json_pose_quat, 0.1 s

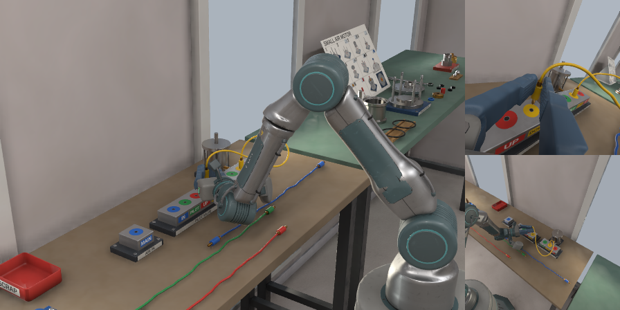R 598 -243 958, 52 -86 -2, -86 -52 -1, 11. Camera 169 1268 1664, 21 -90 -39, -97 -23 0
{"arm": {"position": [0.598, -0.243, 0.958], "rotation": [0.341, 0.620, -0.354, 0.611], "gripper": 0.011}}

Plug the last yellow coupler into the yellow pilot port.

{"arm": {"position": [0.599, -0.243, 0.979], "rotation": [0.342, 0.612, -0.358, 0.616], "gripper": 0.007}}
